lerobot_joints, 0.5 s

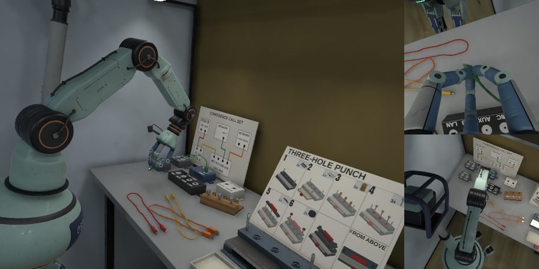R joints -39 41 88 3 76 -29, 288 303 113, -50 -23 -84, 26 88 -39, 5, tips 0 -9 143, 11 3 146, -11 3 146. Torso joints 257. Base. Camera 242 -911 539, 19 95 -23, 98 -18 7
{"j1.pos": -39.3, "j2.pos": 41.1, "j3.pos": 87.9, "j4.pos": 3.4, "j5.pos": 76.4, "j6.pos": -29.5, "grip.pos": 3, "thumb_x.pos": 0.0, "thumb_y.pos": -8.6, "thumb_z.pos": 143.3, "index_x.pos": 10.7, "index_y.pos": 3.4, "index_z.pos": 146.3, "middle_x.pos": -11.1, "middle_y.pos": 3.5, "middle_z.pos": 146.1, "t1.pos": 257.2, "forward.pos": 0.0, "left.pos": 0.0, "turn_left.pos": 0.0}

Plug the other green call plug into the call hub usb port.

{"j1.pos": -31.5, "j2.pos": 37.9, "j3.pos": 88.9, "j4.pos": 13.7, "j5.pos": 70.7, "j6.pos": -54.3, "grip.pos": 4, "thumb_x.pos": 0.0, "thumb_y.pos": -0.5, "thumb_z.pos": 139.3, "index_x.pos": -16.3, "index_y.pos": -4.6, "index_z.pos": 128.3, "middle_x.pos": 14.9, "middle_y.pos": -4.6, "middle_z.pos": 129.1, "t1.pos": 257.2, "forward.pos": -0.1, "left.pos": -0.2, "turn_left.pos": 0.0}
